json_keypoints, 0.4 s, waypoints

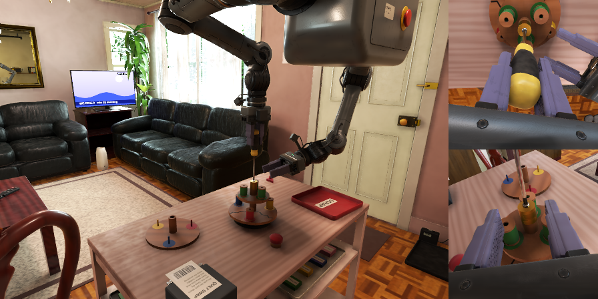R 286 -116 986, 40 88 -26, 91 -42 0, 47. L 315 -60 1103, -1 1 -100, -23 -97 -1, 28. Base. Camera -292 661 1330, 70 -66 -27, -69 -73 1
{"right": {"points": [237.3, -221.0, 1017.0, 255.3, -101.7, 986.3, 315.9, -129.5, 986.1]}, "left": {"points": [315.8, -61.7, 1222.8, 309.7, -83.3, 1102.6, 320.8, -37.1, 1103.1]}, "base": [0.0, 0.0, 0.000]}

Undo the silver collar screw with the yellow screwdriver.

{"right": {"points": [236.8, -221.3, 1017.5, 254.7, -101.9, 986.8, 315.3, -129.7, 986.6]}, "left": {"points": [315.6, -59.0, 1217.9, 326.1, -73.8, 1097.8, 302.0, -44.6, 1098.0]}}
